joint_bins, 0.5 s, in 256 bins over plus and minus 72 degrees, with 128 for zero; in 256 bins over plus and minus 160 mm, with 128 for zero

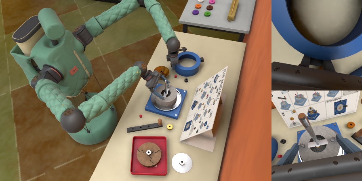R joints 113 29 -107 112 60 -73 -89, 817 3 134, 71 0 -70, 1 -100 0, 110. L joints 114 50 -116 103 103 -79 80, 782 288 33, 0 0 -100, 51 -86 0, 28. Torso joints 445. Base. Camera 1124 -788 1288, -33 50 -80, 91 40 -12

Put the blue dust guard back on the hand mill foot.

134 128 131 133 141 112 142 255 128 128 128 128 128 128 128 0 128 128 128 128
